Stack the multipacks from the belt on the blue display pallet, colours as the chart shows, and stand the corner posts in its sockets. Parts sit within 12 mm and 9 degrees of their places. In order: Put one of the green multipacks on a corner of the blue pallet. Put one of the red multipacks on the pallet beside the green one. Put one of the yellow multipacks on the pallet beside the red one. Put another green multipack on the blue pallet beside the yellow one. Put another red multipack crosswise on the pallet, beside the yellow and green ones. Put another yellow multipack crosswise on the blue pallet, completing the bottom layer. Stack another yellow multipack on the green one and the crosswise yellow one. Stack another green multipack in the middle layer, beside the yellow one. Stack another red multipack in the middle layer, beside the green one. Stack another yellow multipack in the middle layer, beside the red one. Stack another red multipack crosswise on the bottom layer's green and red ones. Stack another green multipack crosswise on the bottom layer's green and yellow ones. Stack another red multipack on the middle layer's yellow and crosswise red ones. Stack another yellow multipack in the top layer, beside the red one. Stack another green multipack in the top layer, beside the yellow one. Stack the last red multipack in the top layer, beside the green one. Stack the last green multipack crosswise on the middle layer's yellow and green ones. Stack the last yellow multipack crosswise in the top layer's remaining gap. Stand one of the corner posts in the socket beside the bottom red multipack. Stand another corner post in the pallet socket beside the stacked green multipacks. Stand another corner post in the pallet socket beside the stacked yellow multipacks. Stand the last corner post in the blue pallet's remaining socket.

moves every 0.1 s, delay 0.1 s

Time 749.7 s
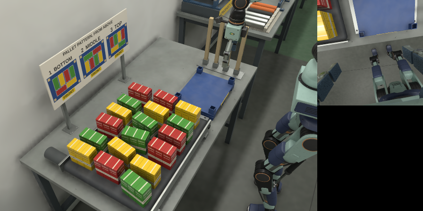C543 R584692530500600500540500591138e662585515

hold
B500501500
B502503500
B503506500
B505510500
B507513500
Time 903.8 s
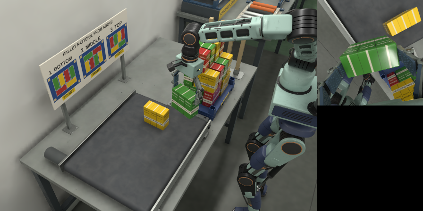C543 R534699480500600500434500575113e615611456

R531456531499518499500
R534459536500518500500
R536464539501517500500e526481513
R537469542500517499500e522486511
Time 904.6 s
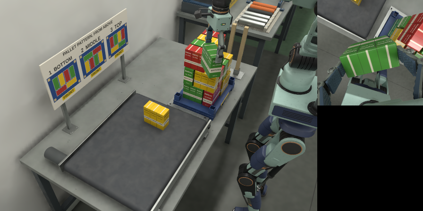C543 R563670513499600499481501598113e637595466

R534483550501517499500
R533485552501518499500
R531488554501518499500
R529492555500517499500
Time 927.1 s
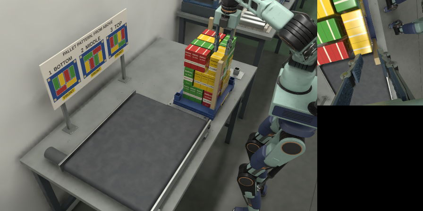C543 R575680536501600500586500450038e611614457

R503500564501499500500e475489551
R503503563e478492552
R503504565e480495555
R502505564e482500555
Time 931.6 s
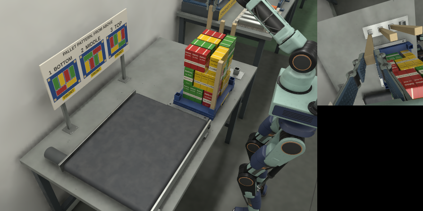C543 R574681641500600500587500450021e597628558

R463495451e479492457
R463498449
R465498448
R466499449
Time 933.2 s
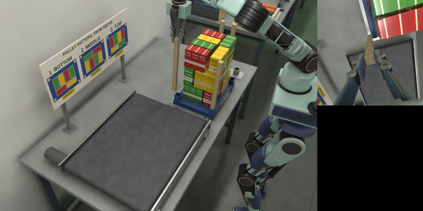C543 R525681552500600500586500449021e586620490

R513502498
hold
R500500500
hold
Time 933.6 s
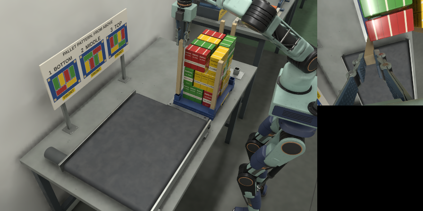C543 R530682549500600500586500449021e589617485

hold
hold
R499501500
R499503501
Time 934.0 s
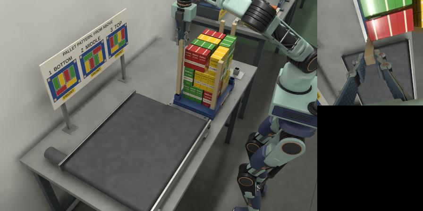C543 R530682549501600500586499449021e589617485

R499505501
R499506500
R500506500
R500505500
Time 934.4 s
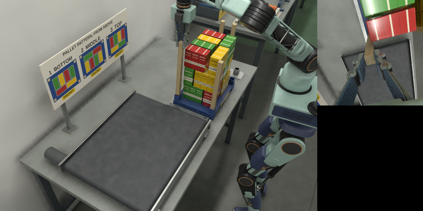C543 R530684549501600500586499449021e588618485

R500505500
R500506500
R500506500
R500505500
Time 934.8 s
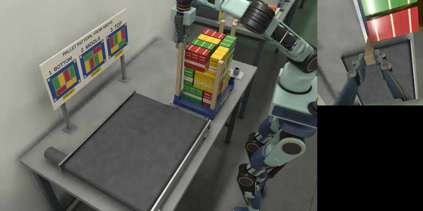C543 R530687549501600500586499449021e588619485

R500505500e497505496
R500505500e497505496
R500506500e499503498
R500506500
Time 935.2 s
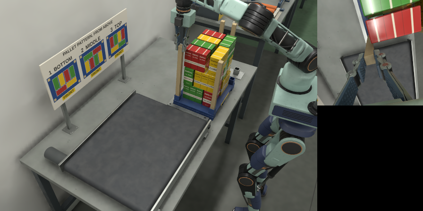C543 R530689549501600500586499449021e587620484

R501506500
R500505500
R500505500
R500505500
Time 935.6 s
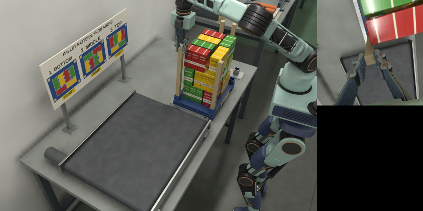C543 R530692549501600500586499449021e587621484

R500506500
R500505500
hold
R500500500
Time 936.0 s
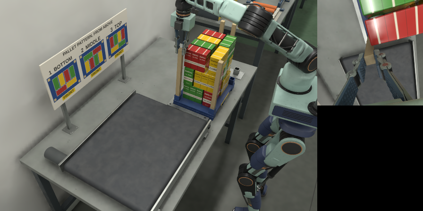C543 R530693549500600500586499449021e586621483

hold
hold
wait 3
R500500500500500500517
hold
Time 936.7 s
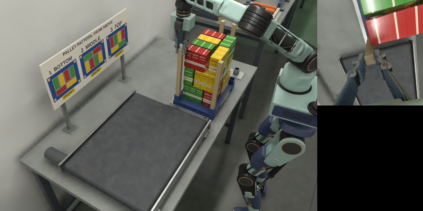C543 R530693549501600500586499449021e587621483

hold
hold
hold
hold
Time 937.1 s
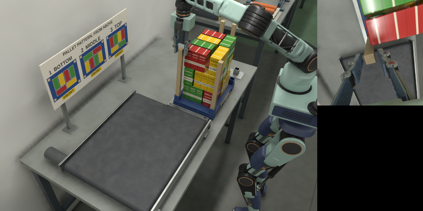C543 R530693549501600500586499449038e587621483

R500495500
R500486500
R502478504
R506477511
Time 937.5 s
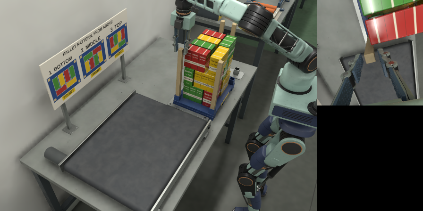C543 R530691549501600500586499449038e587620484

R514482522
R524489536e501493517
R532494546e499494522
R535498548e500493525
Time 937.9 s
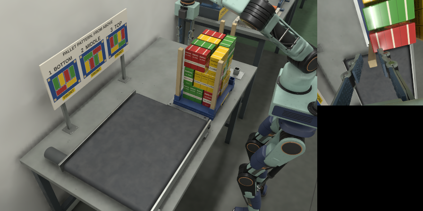C543 R536683559500600500586500449038e588616489

R536500547e501494525
R537502545e502495525
R539502544e503495526
R540502543501499500500e503496526
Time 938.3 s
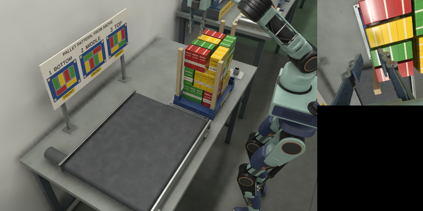C543 R552683579500600499586499449038e589614501

R542503543e503497528
R542504541
R543504539
R545504538501500499500
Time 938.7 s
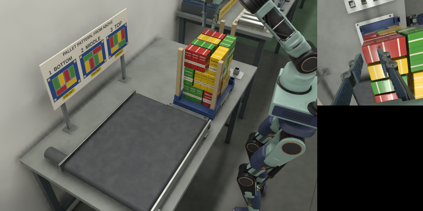C543 R569684598500600499587500450038e591612514

R545504536e505501530
R546504536e506502531
R547505535e509502531
R549507534e511502532
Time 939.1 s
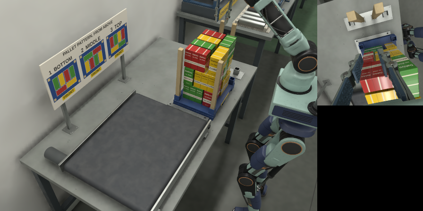C543 R589686615500600499587500450038e594612528

R543508528501499500500e510503528
R531507519
R518506510
R507503504
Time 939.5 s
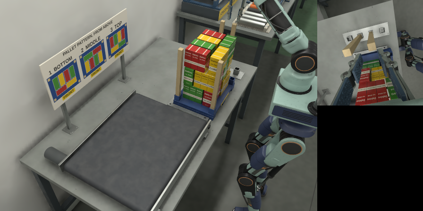C543 R607689627500600500587500451038e598613540

hold
hold
hold
hold
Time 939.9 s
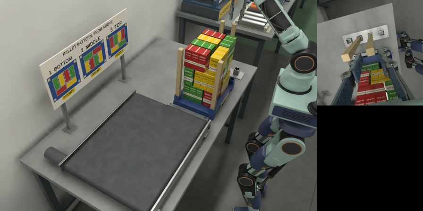C543 R609690628500600500587500451038e599613541

R501509500
R501519500500501500500
R500525500
R500525500
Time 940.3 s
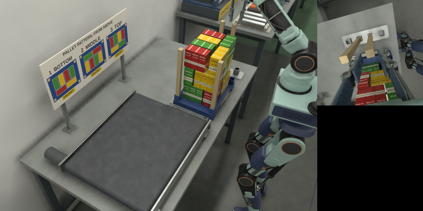C543 R609694628500600500587500451038e598614542

R500518500
R500509500
R499504500
hold
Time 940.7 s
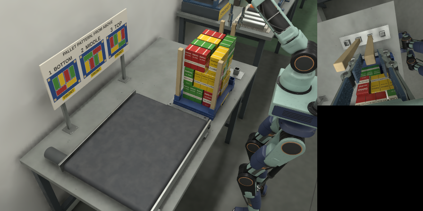C543 R609702628500600500587500450038e596616543

R500500499
R500499499500500500474
R500499500
hold
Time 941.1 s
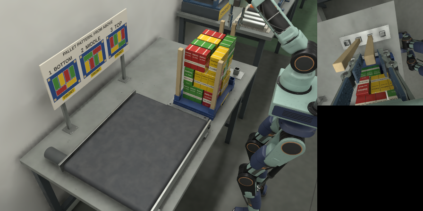C543 R609702628500600500587500450036e596616543

hold
hold
hold
R500499500
R500491500e499500500
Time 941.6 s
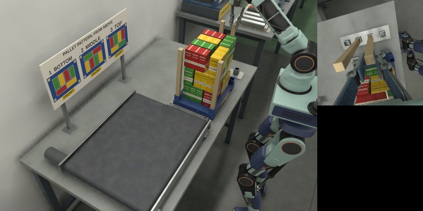C543 R609702628500600500587500450021e596616543

R500480500
R500466500
R501457499
R500461494499500500500
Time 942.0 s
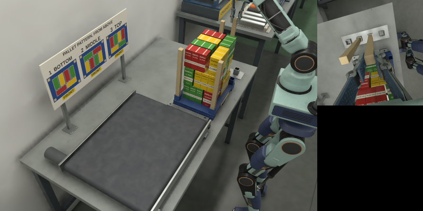C543 R609691628500600500587500450021e598614541

R500472486e504490486
R500483469e501486470
R500489454500501500500e503481454
R501494446e505481448
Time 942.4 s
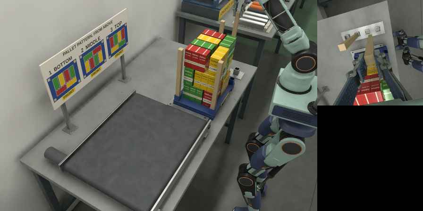C543 R609680618500600500587500450021e600608534

R501498444e506484447
R500502445e507489448
R500505448e506494453
R500507461
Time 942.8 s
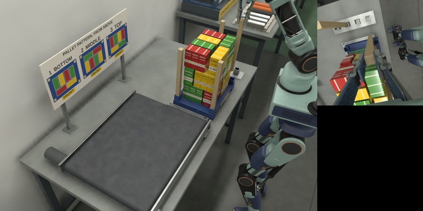C543 R610680594500600501586501450021e603600510

R501508476499501499500
R501506489
hold
R500500500499500500500
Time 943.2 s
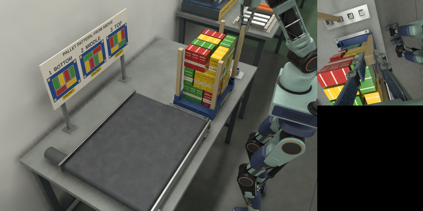C543 R610682585501600500586500449021e604600498

hold
hold
hold
R499502500
R497504501
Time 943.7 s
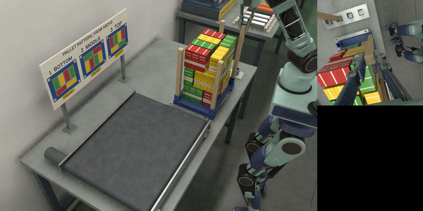C543 R610682585500600500586499449021e604600499

R497505501
R499505501
R500505500
R500505500
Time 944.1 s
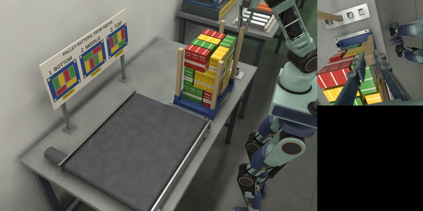C543 R609684585501600500586499449021e603600500

R500505500
R500505500
R500506500
R500506500
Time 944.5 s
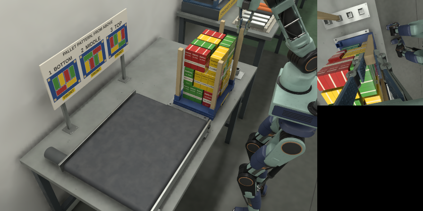C543 R609686585501600500586499449021e603601500

R500505500
R500505500
R500506500
R500506500
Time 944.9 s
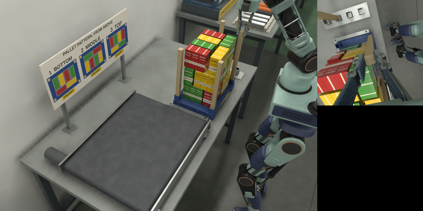C543 R609689585500600500586499449021e603601500

R500505500
R500505500
R500505500
R500505500
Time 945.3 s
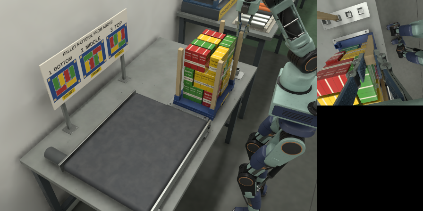C543 R609692585501600500586499449021e602601501

R500505500
R500503500
hold
R500500500
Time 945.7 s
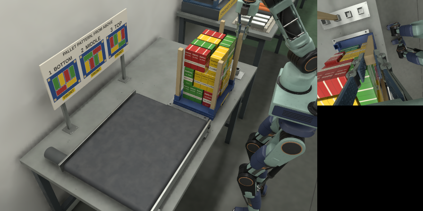C543 R609693585500600500586499449021e602601501

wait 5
R500500500500500500517
hold
hold
hold
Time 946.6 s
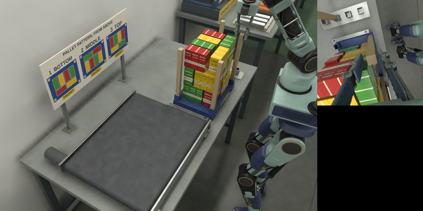C543 R609693585500600500586499449038e602601501

R500496500
R500487500
R499477502
R498469506
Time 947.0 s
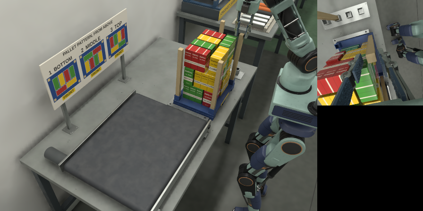C543 R609690585500600500586500449038e602601501

R495470517
R491481533500499500500
R487493547e491507545
R485502552e486515551
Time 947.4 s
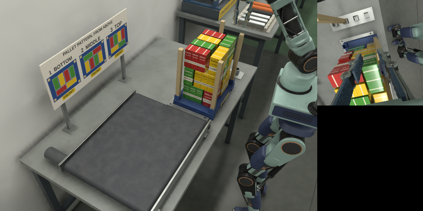C543 R606679596501600500587499450038e604600507

R485508554e485520553
R485512555501499501500e488523553
R485515553501499501500
R485517552
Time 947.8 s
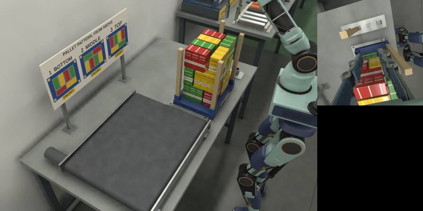C543 R599682619501600499587499450038e598608530

R486517545
R491515531501499501500
R495511517
hold
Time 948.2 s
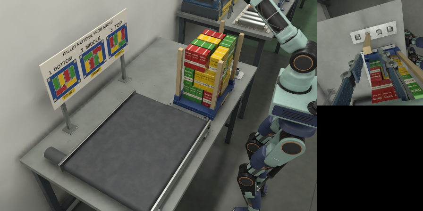C543 R594689636501600498587499451038e597619548

R499502501
hold
hold
R500510501501501500500
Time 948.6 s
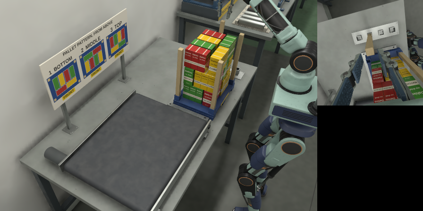C543 R594690636500600500587500451038e597620549

R500520501
R500526501500501500500e492511501
R500525501
R500518501
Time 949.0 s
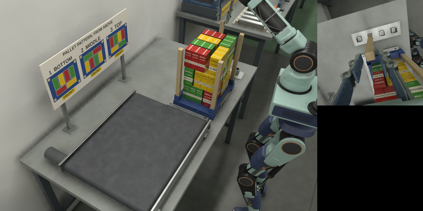C543 R594698637500600500587500450038e595622549

R500509500500500500474
hold
R500501500
hold
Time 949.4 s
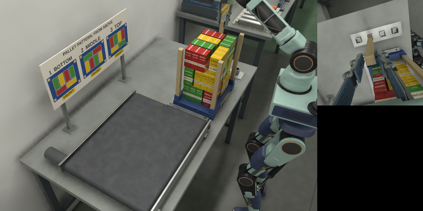C543 R594702637500600500587500450027e594624550

hold
hold
R500498500
R500489500
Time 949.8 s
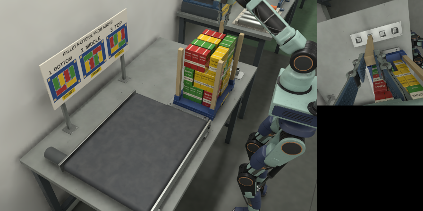C543 R594702637500600500587500450021e594624550

R500476500
R500462499
R499454498
R491461491e504490493
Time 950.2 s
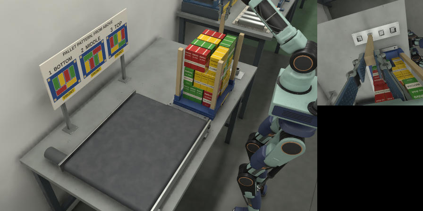C543 R594690637500600500587500450021e596621549

R481473483
R467485471
R458493463
R455499459500501500500e485497465
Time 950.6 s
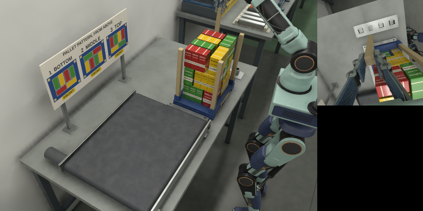C543 R584679627500600500587500450021e596616543

R456503460e485500467
R466507469e489502476
R479508481
R491506492
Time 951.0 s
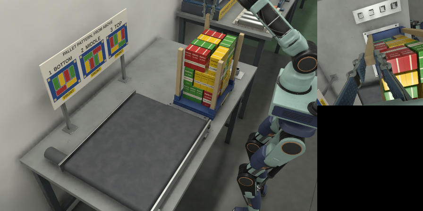C543 R567681612501600501586500449021e590616528

R497502498
hold
hold
hold
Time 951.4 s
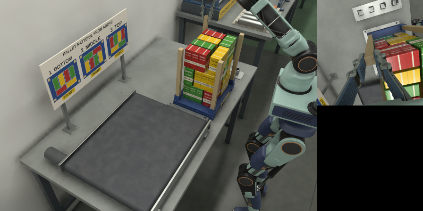C543 R566682611500600500586500449021e590616527

R499502499
R499504498
R499505498
R499505499
R500506500
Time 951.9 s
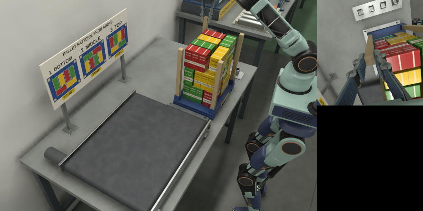C543 R565684610500600500586500449021e589616526

R500506500
R500505500
R500505500
R500506500
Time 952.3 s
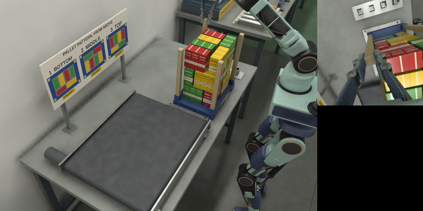C543 R565686610500600500586500449021e589617526

R501506500
R500505500
R500505500
R500506500
